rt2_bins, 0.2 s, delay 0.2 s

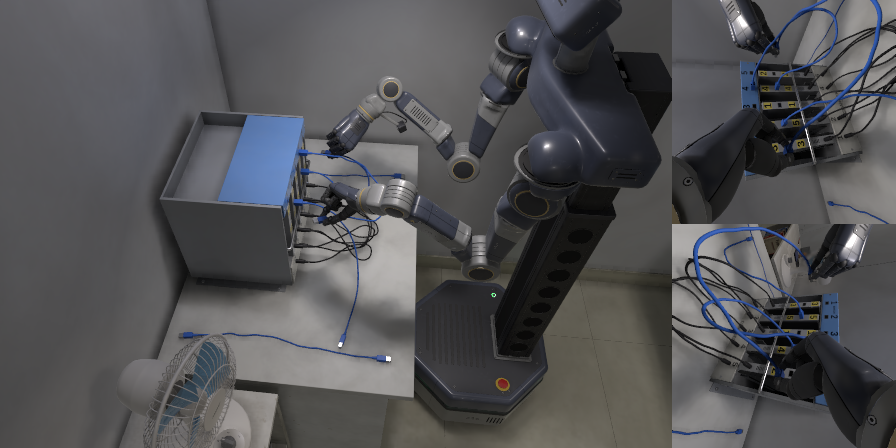R 539 -141 238, 65 -14 -75, 23 97 2, 1, tips 14 36 125, 17 60 126, 7 45 63, -10 43 56, -22 42 51. L 523 127 263, 66 24 -71, -37 93 -4, 1, tips 14 -36 124, 16 -59 126, 7 -45 63, -10 -43 56, -22 -42 51. Base. Camera 391 948 1234, 8 -63 -77, -99 -11 -2

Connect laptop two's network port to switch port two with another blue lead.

0 135 134 127 128 127 143 255 128 124 130 127 133 130 128 128 128 128 128 128 128 128 128 136 128 125 126 127 114 255 128 132 129 127 125 129 128 128 128 128 128 128 128 128 128 128 128 128
